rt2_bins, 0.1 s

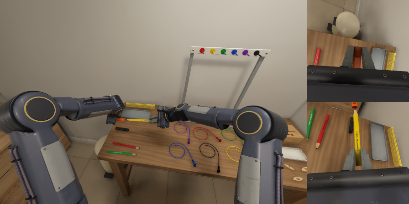R 584 108 141, 22 77 -61, 91 7 42, 13. L 564 347 137, 35 42 -84, 91 7 42, 18. Camera 58 14 709, 77 12 -63, 15 -99 0

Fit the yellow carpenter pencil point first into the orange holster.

0 127 133 128 128 128 128 255 128 128 128 128 128 128 255
